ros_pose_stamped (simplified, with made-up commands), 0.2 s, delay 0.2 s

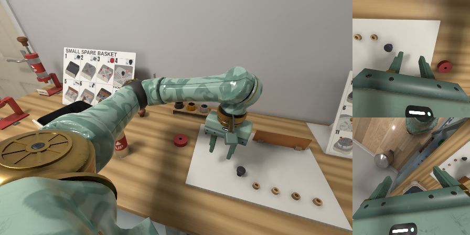R 347 -222 349, 0 0 -100, 0 100 0, 110. L 436 219 92, -1 0 -100, -38 92 1, 42. Base. Head 52 37. Camera 144 67 449, 49 62 -61, 78 -62 0
right_pose: {position: {x: 0.3472, y: -0.2221, z: 0.3491}, orientation: {x: 0.000, y: -1.000, z: 0.000, w: 0.001}}
right_gripper: {position: 0.1100}
left_pose: {position: {x: 0.4363, y: 0.2187, z: 0.0917}, orientation: {x: 0.196, y: -0.981, z: -0.002, w: 0.006}}
left_gripper: {position: 0.0419}
base: {forward: 0.0000, left: 0.0000, turn_left: 0.000}
head: {pan: 0.900, tilt: 0.651}

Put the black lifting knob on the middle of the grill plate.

right_pose: {position: {x: 0.3468, y: -0.2218, z: 0.3493}, orientation: {x: 0.000, y: -1.000, z: 0.000, w: 0.000}}
left_pose: {position: {x: 0.4680, y: 0.1647, z: 0.0747}, orientation: {x: 0.163, y: -0.987, z: 0.001, w: 0.004}}
